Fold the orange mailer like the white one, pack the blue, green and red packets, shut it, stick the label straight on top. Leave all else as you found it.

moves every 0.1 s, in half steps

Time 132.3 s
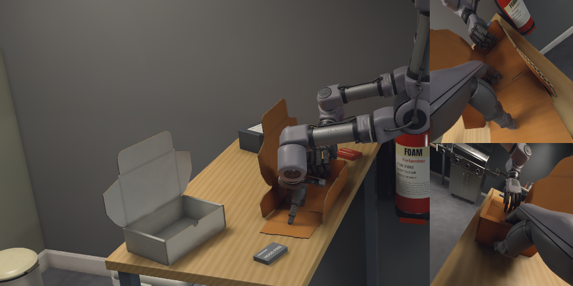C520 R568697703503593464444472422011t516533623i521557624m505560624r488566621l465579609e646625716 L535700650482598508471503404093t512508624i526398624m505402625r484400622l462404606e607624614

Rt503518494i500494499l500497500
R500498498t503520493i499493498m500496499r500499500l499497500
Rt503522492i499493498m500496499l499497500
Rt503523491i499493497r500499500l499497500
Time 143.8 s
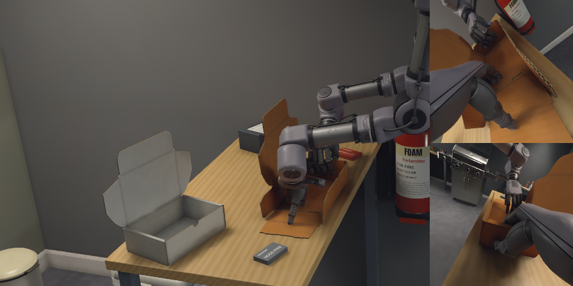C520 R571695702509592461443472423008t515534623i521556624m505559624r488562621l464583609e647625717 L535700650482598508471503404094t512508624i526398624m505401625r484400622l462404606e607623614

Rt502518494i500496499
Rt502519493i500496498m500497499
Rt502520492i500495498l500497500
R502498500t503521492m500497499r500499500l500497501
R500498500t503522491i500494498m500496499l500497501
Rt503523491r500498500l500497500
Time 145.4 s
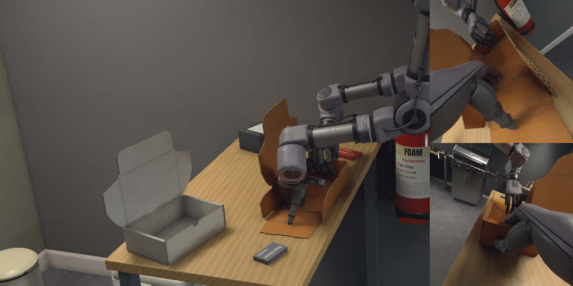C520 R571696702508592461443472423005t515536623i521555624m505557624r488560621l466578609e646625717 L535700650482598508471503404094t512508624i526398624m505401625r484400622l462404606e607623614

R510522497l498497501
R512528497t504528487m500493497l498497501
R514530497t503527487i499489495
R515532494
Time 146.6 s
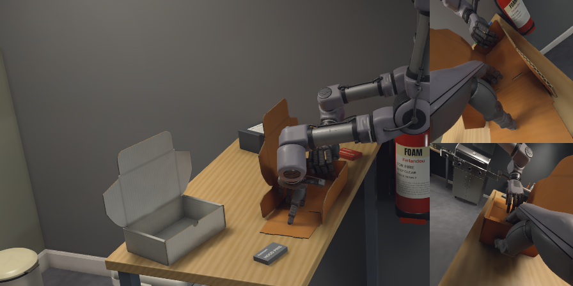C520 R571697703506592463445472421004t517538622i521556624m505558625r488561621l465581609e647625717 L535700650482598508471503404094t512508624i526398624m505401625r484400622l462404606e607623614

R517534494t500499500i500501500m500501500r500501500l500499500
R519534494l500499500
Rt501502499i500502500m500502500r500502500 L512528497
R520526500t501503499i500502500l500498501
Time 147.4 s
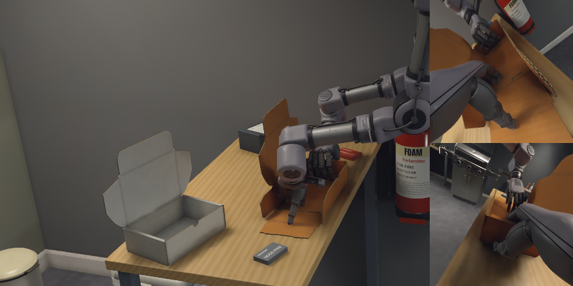C520 R570699702504593463445472422015t516530623i522560625m505560624r488563621l464586608e647625716 L535700650482598508471502404093t512507624i526397624m505401625r484400622l462404606e607623614

Rt500505499i500498500m500499500r501493500
R523522504t500509498i500496499m500498500
Rr500497500
R524520501488506483500t500506499i500501500m500501500r500502500l501493501
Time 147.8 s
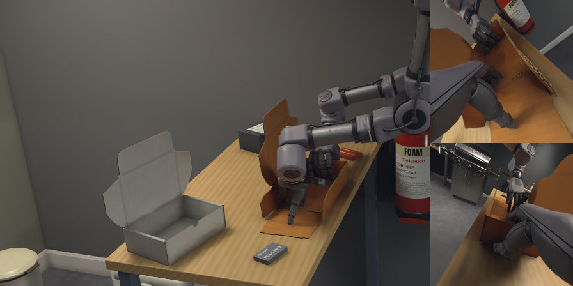C520 R570699701505593463445472422012t515530624i521557624m505558624r488557622l464585608e647625716 L535700650482598508471502404093t512507624i526397624m505401625r484400622l462404606e607623614

R526520501482506478500t500501500i501506501m500505501r500504500l502492501
R528522501479506476500t501498501i501509502m500507501r499509500l503487502
R530526501481508476500t502499500i501507501l503486501
R530530503482508478500m500503500l503486501
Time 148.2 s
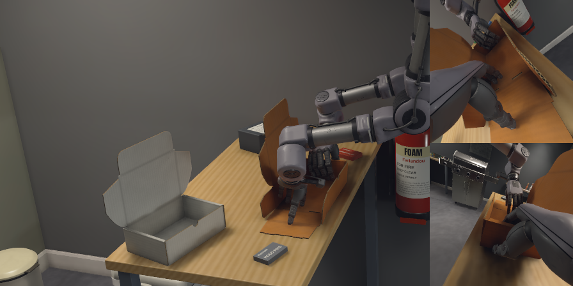C520 R570698700510589456443469424027t513524625i522566625m505565625r488566621l466576609e644625718 L535700650482598508471502404093t512507624i526397624m505401625r484400622l462404606e608623614

R535534504482508478500l503487500
R537536506484508478500l503488500 L512530499
R539538506486508477500t503506499l503487500
Rt504508499l502490500
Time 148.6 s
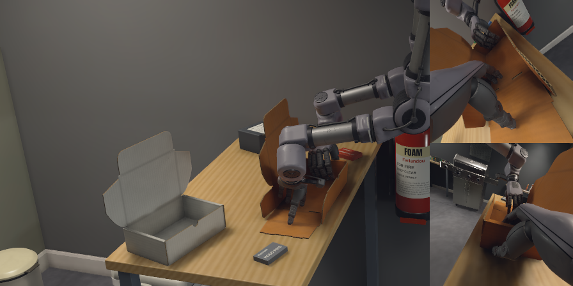C520 R570697700511588455443469424029t513522625i522566625m505566625r487566621l467569609e643624718 L535700650482598507471502404093t512507624i526396624m505401625r484400622l462404606e608623614

R539538506486510477500t503507499i500498500m500499500r500497500l500498500
Rt502511498i500496499m500498499r501494500
Rt502514497i500495498m500497499
Ri500496499l500499500
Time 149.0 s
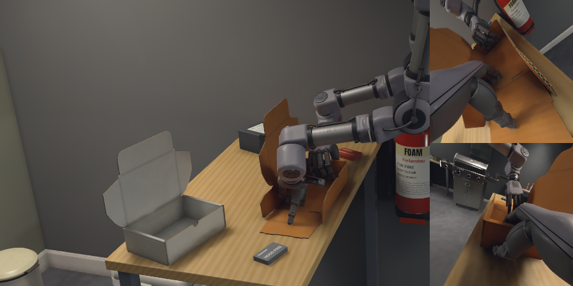C520 R570698700512589455443469424024t513523624i522562624m505564624r488561622l466573609e643625718 L535700650482598507471502404093t512507624i526396624m505401625r484400622l462404606e608623614

Rt503512498i500499500m500499500l500499500
R537534506
R531528509488510483500t502507499i500504501m500503501r500504500l500498501
R523522512493510491500t502500500i501509501m500508501r499510500l500498501
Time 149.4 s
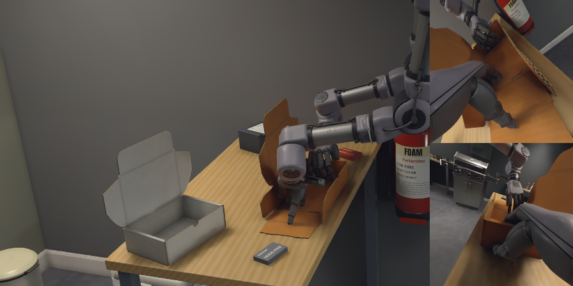C520 R571698700511590457443470423025t513525624i522564625m505565625r488563621l465578609e643625718 L535700650482598507471502404093t512507624i526396624m505401625r484400622l462404606e607623615

R515512512498508496500t502494500i501513501m500511501r499513500l500498501
R506502515502508500500t501493500m500509500r499510500l500498501
R498492516505508506500r499506500l501497501
R495482515507506509500t500498500
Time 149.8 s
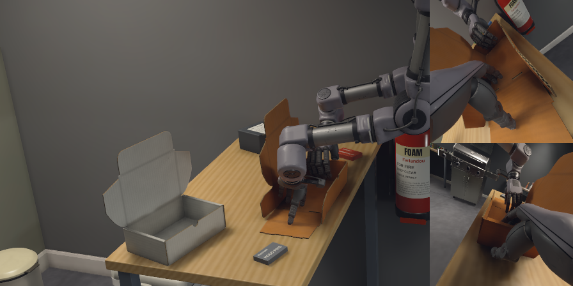C520 R569696702505593463444472422042t515518624i523575626m505575625r487575622l466576610e646625717 L535700650482598508471502404093t512508624i526397624m505401625r484400622l462404606e607624614

R506464495511506509500
R516446476517508508500
R522440476523510512500l500501500
R521442492526510515500
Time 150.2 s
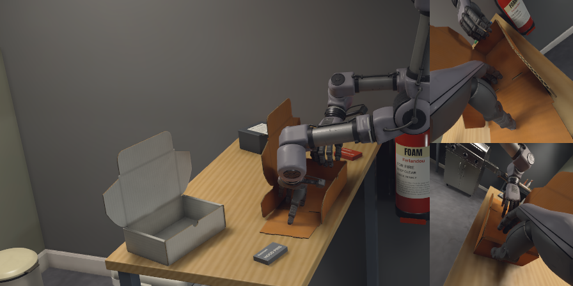C520 R571685699495597477441479422042t515518624i523575626m505576625r487576622l466576610e657624706 L535700650482598508471503404094t512508624i526397624m505401625r484400622l462404606e607623614

R531456525518512514500
R542466554507516511500
R550476579499516510500
R553484583493516509500
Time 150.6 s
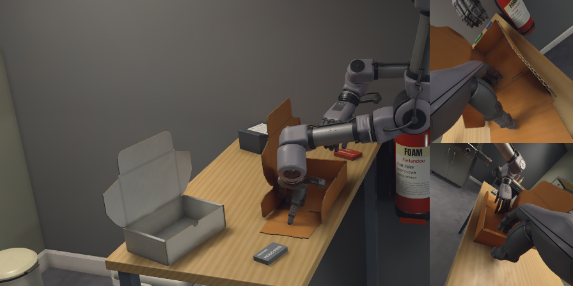C520 R579677712484597483435477428042t515518624i523575626m505576625r487576622l466576610e673620713 L535700650482598508471502404094t512508624i526397624m505401625r484400622l462404606e607623614

R546490572493512507500
R529494545494508505500
R514498523
hold
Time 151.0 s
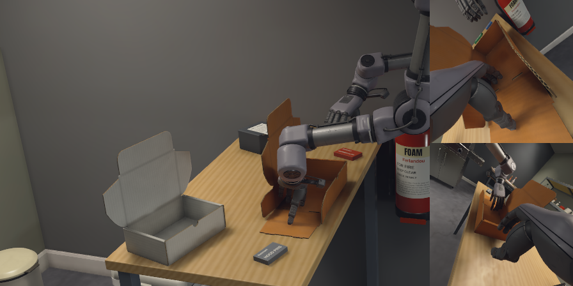C520 R584676720480596481432472432042t515518624i523575626m505576625r487576622l466576610e684613731 L535700650482598508471503404094t512508624i526398624m505401625r484400622l462404606e607623614

R504502502
hold
Ri500501500
Rt515505501i501510500m500504501r500501500
Rt541527493i503534495m500521503r499513501l499504499
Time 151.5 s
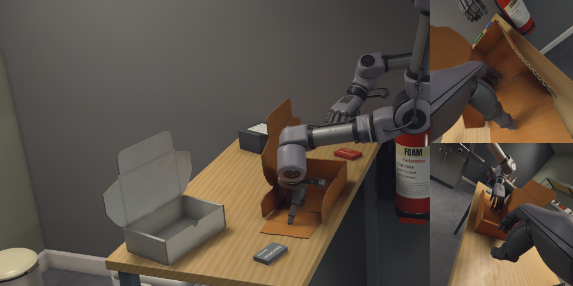C520 R584676720480596481432472432044t519519625i523578626m505577626r487576622l466576610e684612731 L535700650482598508471503404094t512508624i526397624m505401625r484400622l462404606e607623614

Rt551549477i506555482m500547498r497537497l497514497
Rt534563461i505548477m500560485r495554486l493530488
Rt502559458i503527482m500546480r495550477l492534483
Rt485538473i501510491m500524484l494525484
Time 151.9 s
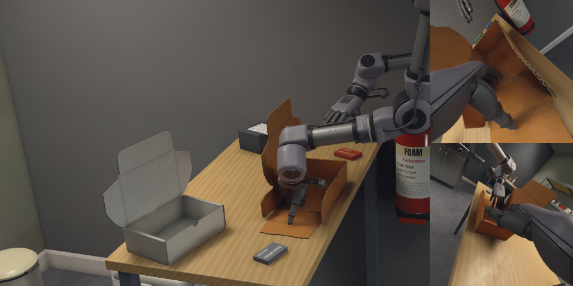C520 R584676720480596481432472432037t572585587i529636605m505639615r481632610l459606599e684613731 L535700650482598508471503404094t512508624i526397624m505401625r484400622l462404606e607623614

Rt488516490i501507492m500510491r499507494l497512491
Rt492504500i500501499m500498502r500497503l498507494
Rt494494509i499493507m500450519r503473516l501495504
Rt489486514i497479517m500403498r507421510l509456516
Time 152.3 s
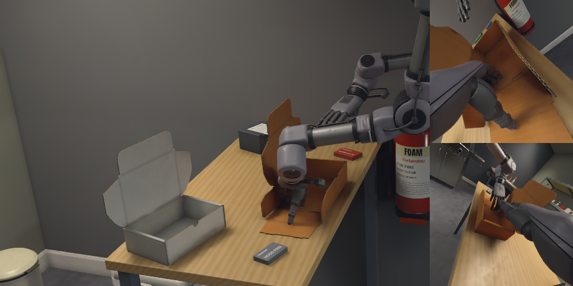C520 R584676720480596481432472432020t556600580i530638602m505633619r481632609l457618590e684613731 L535700650482598508471503404094t512508624i526397624m505401625r484400622l462404606e607623614

Rt481481515i497474518m500407456r508404469l516422494
Rt482484509m500449442r505433443l514431459
Rt486490504i499490505m500488464
Ri500495502l501494475
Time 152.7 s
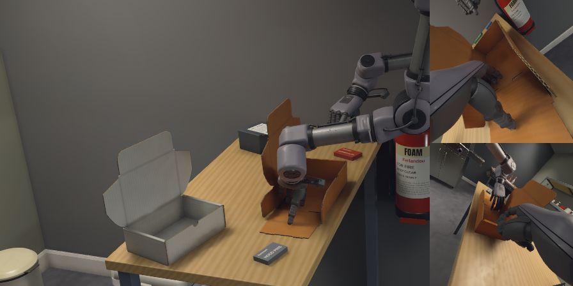C520 R584676720480596481432472432000t536580594i527612620m505540571r489536567l474535564e684613731 L535700650482598508471503404094t512508624i526397624m505401625r484400622l462404606e607623614

Rt497498500m500500494r500500493
R500500502500502500500m500501495r500501495l500501495
R493502511496508504500t500499501
R484506524495516509500t500500501r500501498l500501497
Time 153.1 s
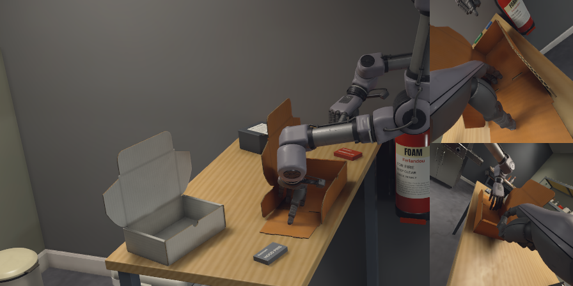C520 R583676721479596480431471434000t533578594i526610621m505540564r489537559l473536555e684612732 L535700650482598508471503404094t512508624i526397624m505401625r484400622l462404606e607623614

R476508537493524513500
R467508546492530515500
R461508550490532515500
R459508551490532515500
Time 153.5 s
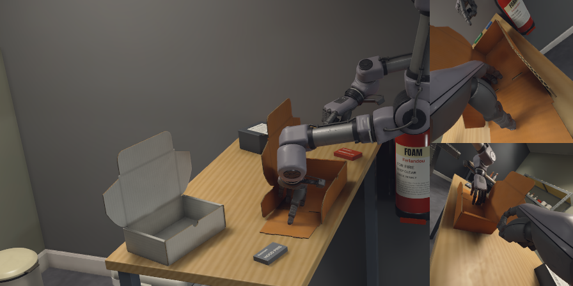C520 R575677730465591480422460452000t533578595i526610621m505540564r489537559l473536554e682611737 L535700650482598508471503404094t512508624i526397624m505401625r484400622l462404606e607623614

R456510545490532517500
R452512537492532517500
R445512512493526513500
R450510485495518509500
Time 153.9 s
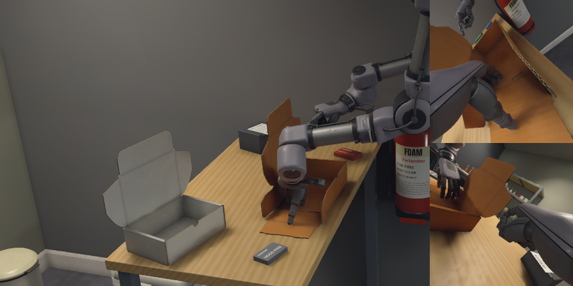C520 R563679737451585483419448473000t533578595i526610621m505540564r489537559l473536554e676614737 L535700650482598508471503404094t512508624i526397624m505401625r484400622l462404606e607623614

R487504469
R531502467500502502500
R549502465502498500500
R544504459502494500500
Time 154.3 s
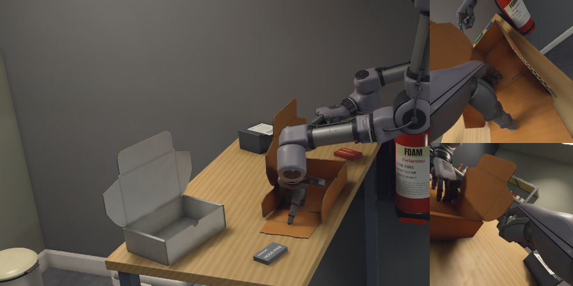C520 R565680731448584484419446476000t533578595i526609621m505540564r489537559l473536554e679615729 L535700650482598508471503404094t512509623i526398624m505401625r484400622l462404606e607623614

R534504458502492498500i500501500
R520504464502492496500
R510504477i500502500
hold
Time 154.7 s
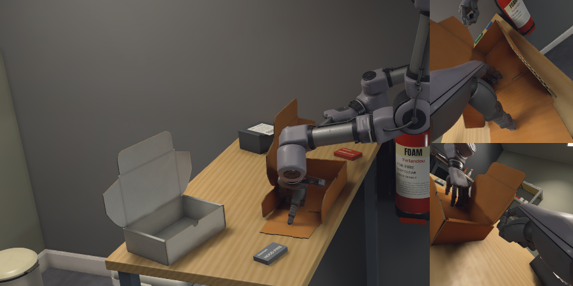C520 R570680724450585483420447473000t533578595i526610622m505540564r489537559l473536554e683615724 L535700650482598508471503404094t512508624i526397624m505401625r484400622l462404606e607623614

R504502500i500501499
Ri500501499
R504502498i500502499
R501500488502494496500i500501499
R495498474503488494500i500501500
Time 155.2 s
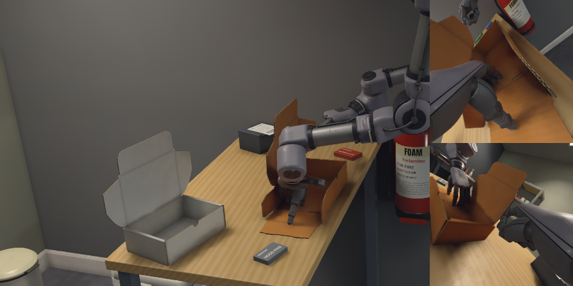C520 R570680723451585482420448471000t533578595i526610621m505540564r489537559l473536554e682615723 L535700650482598508471503404094t512509624i526397624m505401625r484400622l462404606e607623614

R486496463503488492500
R477494456503488492500
R467496457503492494500
R458498464i500502499
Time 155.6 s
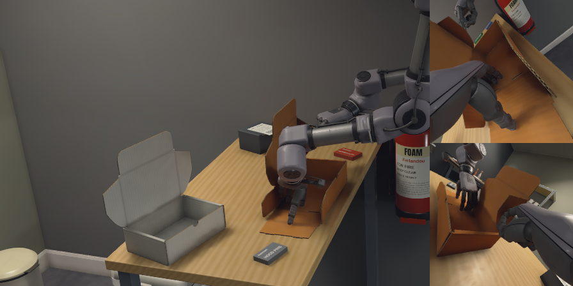C520 R565679714457588481420453464000t533578595i526609622m505540564r489537559l473536554e676619713 L535700650482598508471503404094t512509624i526397624m505401625r484400622l462404606e607623614

R451500475
R448504487i500503498
R456506499
R468508503i500504498
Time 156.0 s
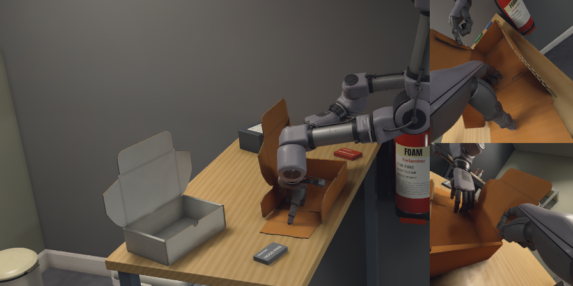C520 R554680711457588480420453464000t533578595i526609621m505540564r489537559l473536554e666622708 L535700650482598508471503404094t512508624i526397624m505401625r484400622l462404606e607623614

R484506504i500502499
hold
Ri500502500
hold
R504502502i500501500
